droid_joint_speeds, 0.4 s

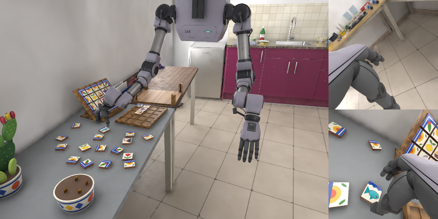R joints 23 7 51 -29 -84 109, 479 -448 56, 0 0 -100, -28 -96 -1, 65, tips 15 7 125, 24 87 126, 5 87 125, -11 40 66, -27 38 59. L joints 6 11 86 11 -55 -1, 518 346 83, 0 0 -100, -100 0 0, 96, tips 15 12 123, 26 -105 124, 5 -106 125, -16 -106 122, -40 -102 103. Torso joints 570. Base. Camera 1428 362 676, -83 -36 -41, -39 92 -2

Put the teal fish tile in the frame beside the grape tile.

[0.14, -0.03, -0.51, -0.09, 0.30, 0.20, 0.41, 0.000, 0.011, 0.000, 0.001, -0.011, 0.000, 0.000, -0.011, 0.000, 0.000, 0.000, 0.000, 0.000, 0.000, 0.000, 0.00, 0.00, 0.00, 0.00, 0.00, 0.00, 0.00, 0.000, 0.000, 0.000, 0.000, 0.000, 0.000, 0.000, 0.000, 0.000, 0.000, 0.000, 0.000, 0.000, 0.000, 0.000, 0.000, 0.000, 0.000, 0.000]
